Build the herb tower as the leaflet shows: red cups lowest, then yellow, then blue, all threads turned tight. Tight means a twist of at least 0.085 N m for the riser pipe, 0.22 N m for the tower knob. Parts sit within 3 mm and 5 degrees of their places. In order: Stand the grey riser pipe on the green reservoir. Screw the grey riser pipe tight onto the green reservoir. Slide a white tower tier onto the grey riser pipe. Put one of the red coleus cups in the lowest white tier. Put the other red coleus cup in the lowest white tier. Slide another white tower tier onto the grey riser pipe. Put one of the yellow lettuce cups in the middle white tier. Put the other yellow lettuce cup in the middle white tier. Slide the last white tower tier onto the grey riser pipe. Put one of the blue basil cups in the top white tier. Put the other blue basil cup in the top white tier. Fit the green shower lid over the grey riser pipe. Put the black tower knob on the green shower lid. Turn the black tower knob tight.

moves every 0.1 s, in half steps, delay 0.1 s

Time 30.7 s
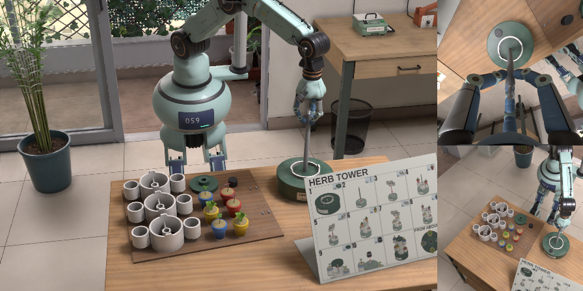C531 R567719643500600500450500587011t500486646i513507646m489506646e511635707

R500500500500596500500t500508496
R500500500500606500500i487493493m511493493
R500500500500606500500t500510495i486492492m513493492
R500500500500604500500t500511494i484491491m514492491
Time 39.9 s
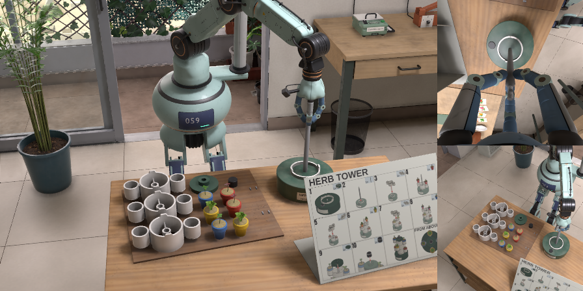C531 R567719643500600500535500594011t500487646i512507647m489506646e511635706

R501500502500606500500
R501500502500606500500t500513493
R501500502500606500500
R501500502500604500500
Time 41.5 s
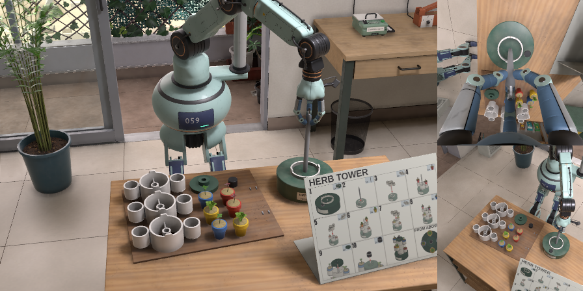C531 R567719643500600500463500407010t500487646i512507647m489506646e512635706

R503500501500606500500
R503500501500604500500
R503500501500606500500
R503500501500606500500
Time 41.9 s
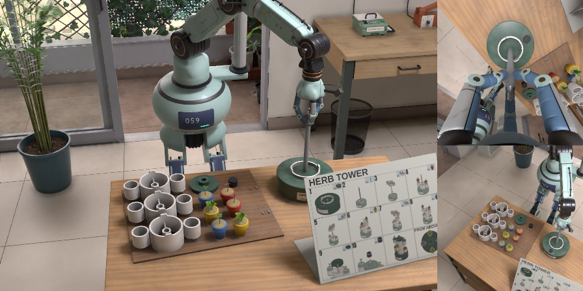C531 R567719643500600501408500461010t500487646i512507647m489506646e512635706

R502500499498606501500
R502500499498606501500
R502500499499606498500
R500500500499600498500
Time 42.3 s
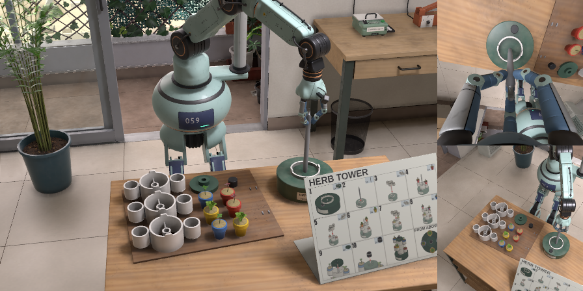C531 R567719643500600500408500538010t500487646i512507647m489506646e512635706

R500500500500562500500
hold
Rt500511495i486490492m513493493
Rt500509496i489491493m510494494
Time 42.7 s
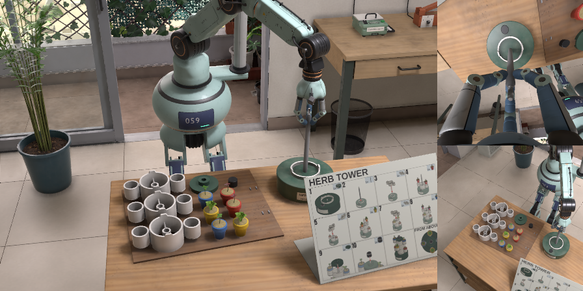C531 R567719643500600500421500562013t500486647i513508647m488507646e512635706

Rt500507497i491493495m508496496
Rt500503499i497498499m503499499
Rt500499500i501501500m499501500
Rt500497500i502502500m498502500
Rt500495499i504502499m496502499
Rt500493500i506503500m494504500
Rt500495500i504502500m495503500
hold
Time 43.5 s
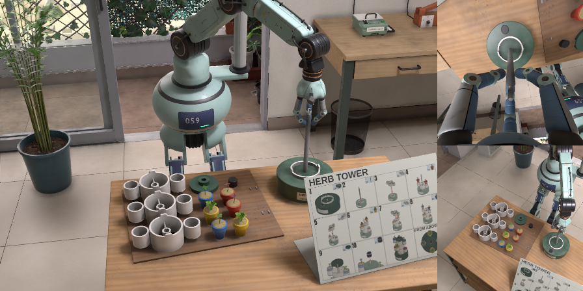C531 R567719643500600500421500562024t500480646i518510647m484510646e512635706

R500500500500494500500
R500500500500456500500
R500500500500416500500
R500500500500396500500
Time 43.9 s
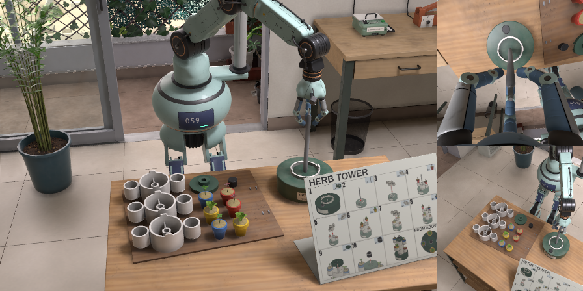C531 R567719643500600500406500534027t500478646i519511647m482511646e512635706

R500500500500392500500
R500500500500392500500
R500500500500392500500
R500500500500390500500
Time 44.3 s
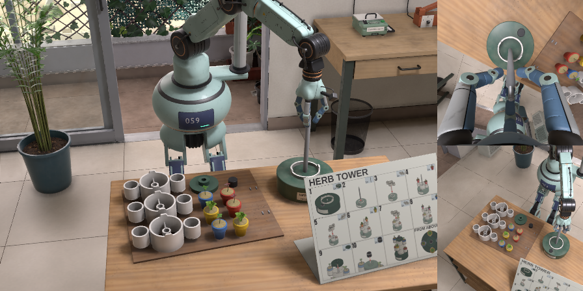C531 R567719643500600500406500465027t500478646i519511647m482511646e512635706

R500500500500392500500
R500500500500392500500
R500500500500394500500
R500500500500392500500
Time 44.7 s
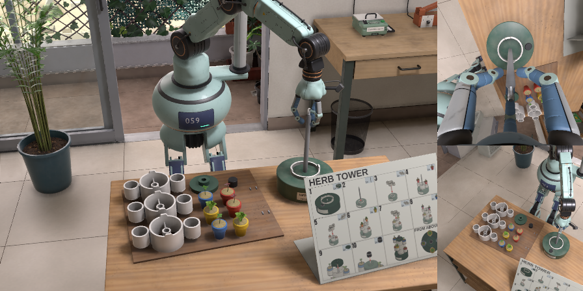C531 R567719643500600500461500408027t500478646i519511647m482511646e511635707

R500500500500392500500
R500500500500392500500
R500500500501392502500
R500500500501392502500
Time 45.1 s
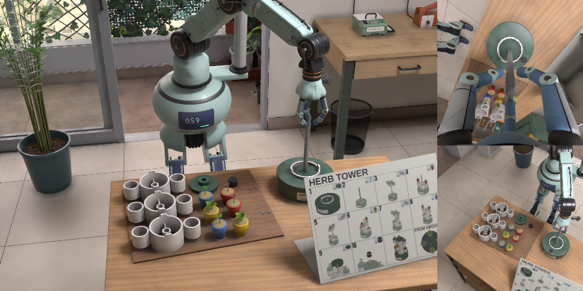C531 R567719643500600500540500408027t500478646i519511647m482511646e512635707

R502500499500392500500
R500500500500394500500
R500500500500392500500
R500500500500392500500
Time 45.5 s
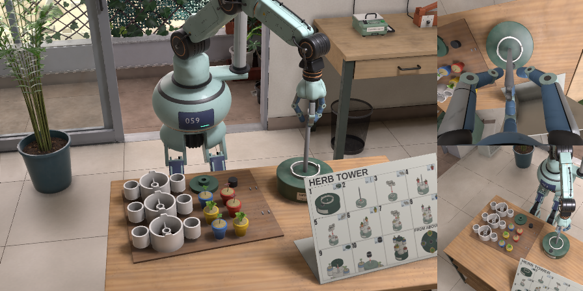C531 R567719643500600500597500475027t500478646i519511647m482511646e512635706

R500500500500392500500
R500500500500394500500
R500500500500394500500
R500500500500392500500
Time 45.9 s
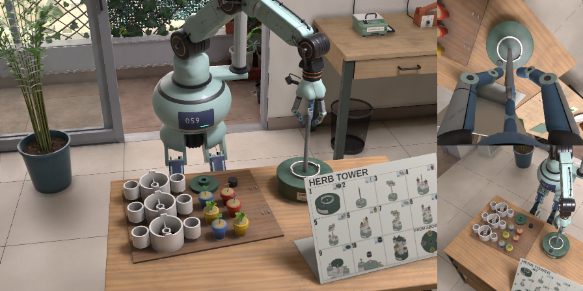C531 R567719643500600500590500544027t500478646i519511647m482511646e511635706

R500500500500392500500
R500500500500392500500
R500500500500392500500
R500500500500394500500
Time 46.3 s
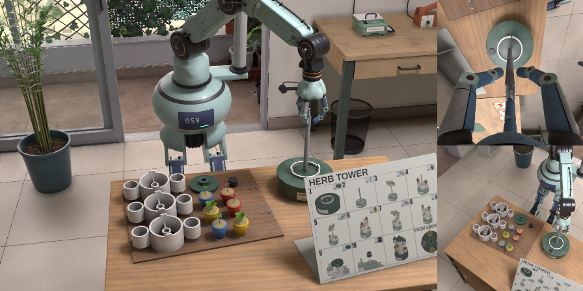C531 R567719643500600500530500595027t500478646i519511647m482511646e512635706

R500500500500400500500
R500500500500436500500
R500500500500476500500
hold
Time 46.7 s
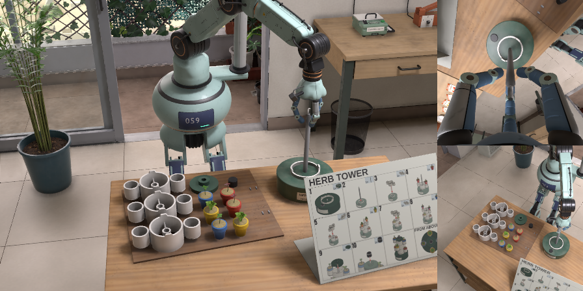C531 R567719643500600501473500596027t500478646i519511647m482511646e512635706

hold
Rt500504501i495497500m503498501
hold
Rt500505500i495497500m504498500
